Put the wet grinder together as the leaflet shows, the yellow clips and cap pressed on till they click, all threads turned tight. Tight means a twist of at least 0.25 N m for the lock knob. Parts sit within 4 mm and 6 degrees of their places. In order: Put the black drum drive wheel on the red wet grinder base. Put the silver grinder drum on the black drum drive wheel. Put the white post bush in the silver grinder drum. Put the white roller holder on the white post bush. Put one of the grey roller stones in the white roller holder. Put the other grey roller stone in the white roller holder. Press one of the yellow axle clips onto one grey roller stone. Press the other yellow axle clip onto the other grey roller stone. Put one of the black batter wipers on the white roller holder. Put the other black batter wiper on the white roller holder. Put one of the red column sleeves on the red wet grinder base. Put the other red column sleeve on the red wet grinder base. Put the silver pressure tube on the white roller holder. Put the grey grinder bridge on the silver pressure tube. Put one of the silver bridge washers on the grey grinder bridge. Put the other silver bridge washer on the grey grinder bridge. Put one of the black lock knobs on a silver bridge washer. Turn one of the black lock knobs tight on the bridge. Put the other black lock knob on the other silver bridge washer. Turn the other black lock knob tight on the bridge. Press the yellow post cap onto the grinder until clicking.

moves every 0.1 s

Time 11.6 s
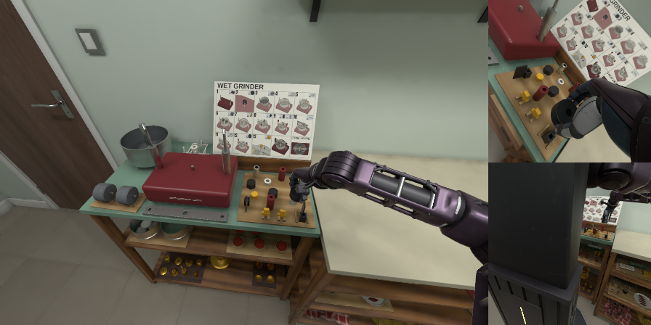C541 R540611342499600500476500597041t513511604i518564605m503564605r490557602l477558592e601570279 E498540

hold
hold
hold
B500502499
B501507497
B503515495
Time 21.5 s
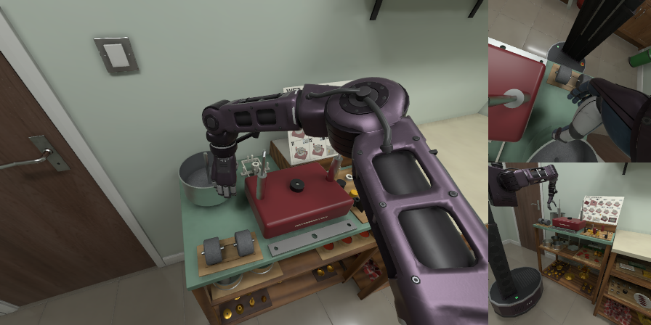C541 R491599345508585552497552415060t513503604i518575606m503576606r489575603l477577591e540533306 E498540

R470512531504472491500e445518501
R474517530504474492500e449522498
R481522524503479493500e459524496
R488524517503483495500
R494522509503489497500
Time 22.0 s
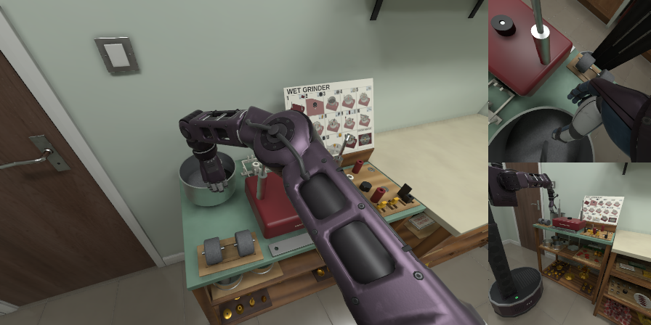C541 R481609357497583556535554423060t513503604i518575606m503576606r489575603l477577591e517543306 E498540

R498516504502494498500
R500508500
R500503499
hold
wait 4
R501500499
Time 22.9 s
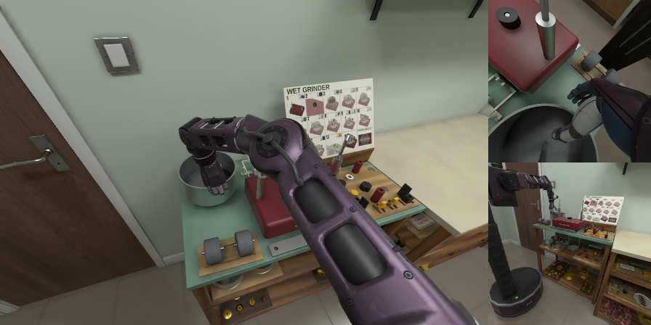C541 R480612358496582557538554425060t513503604i518575606m503576606r489575603l477577591e515547306 E498540

hold
hold
hold
R500502499t500506500i500496500m500494500r500495500l500496501
R500506499t500513500i500490500m500488500r500489500l500488501e504507501
R500510499500499500500i500490500m500488500r500489500l500487500e503510502
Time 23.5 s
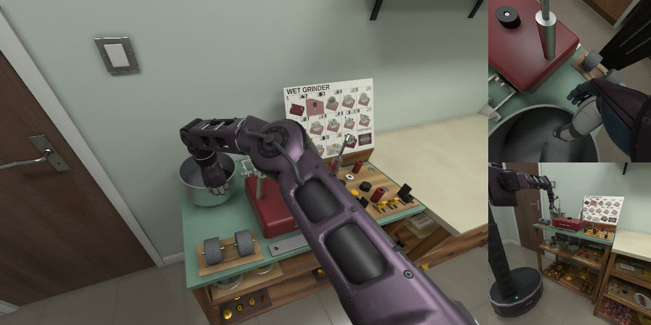C541 R481613358496582557538554425049t513509605i517571606m503570606r490570603l477572592e516548306 E498540

R500513499t500509500i500490500m500494500r500495500e504512502
R499515499501499501500t500503500m500495500r500495500e503513503
R499518498t500503500l500499500e503516503
R499521498t500505499i500496499m500497499e503519501
R500522499t499500500i500499500
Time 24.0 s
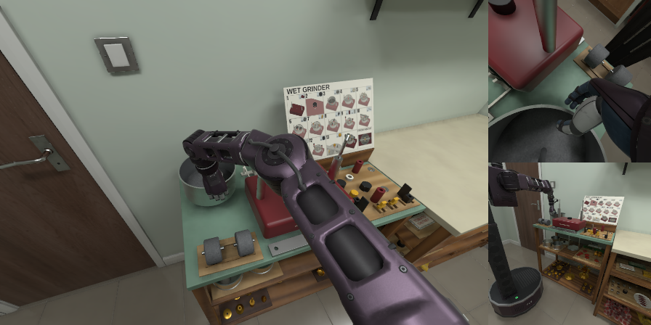C541 R480622358495581558539555426030t513518604i517560606m503561605r490561603l477563591e517555307 E498540

R500519499t499500500m500500499
R500514499t500499500i500501500m500501500
R499507499e500511500
hold
hold
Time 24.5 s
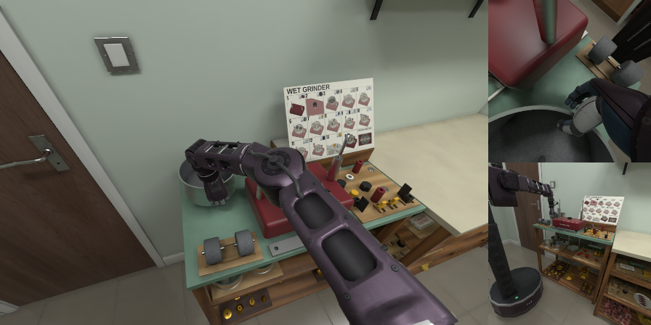C541 R480628358495581558539555426030t512518604i517560605m503561605r490561603l477563592e517561307 E498540

hold
Rt500504500i500495500m500496500r500494500l500495500
hold
Rt500504500i500495500m500496500r500494499l500495500
Rt500503500i500495500m500496500r500494499l500495500
Rt500498500i500495500m500496500r500494500l500495500
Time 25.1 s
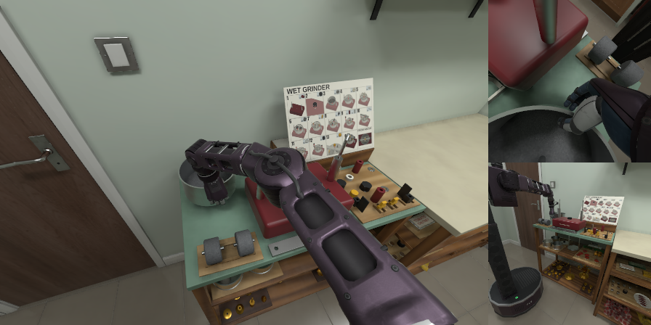C541 R480628358495581558539555426020t513522604i517554605m503556605r489554602l477556592e517561307 E498540

R500500499i500495500m500496500r500501500l500495500
Ri500495500m500495500r500501500l500495500
Ri500494500m500501500l500495500
Rt501508498i500496498m500498499r500498499l500497500
Rt501509499
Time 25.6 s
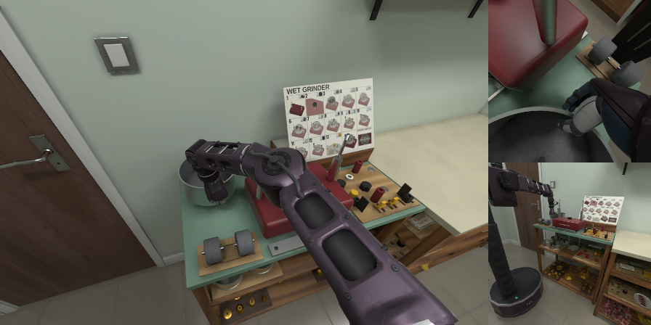C541 R480628358495582558539555426018t513521604i518549606m503554605r489554602l477549592e517561307 E498540

Rt501510498i500495497m500497499l500499500
R500498500t500507499i500493498m500495499
R500496499501499502500t500507499m500494498
R500493499502499503500t500507499i499492498m500493498
R500490499502499503500t501508498
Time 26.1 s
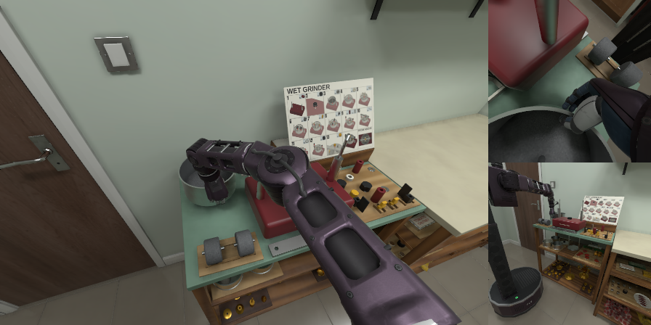C541 R481627358493582557539555426013t512527603i518549605m503554606r489553602l477548592e519560307 E498540

R500487499t501509498i499491497m501492497r500498500
R499487499
R498490500t501509498i499489496m500490497l500498500
R498493500t501510497i499488495m500490496r500498500
R498495500
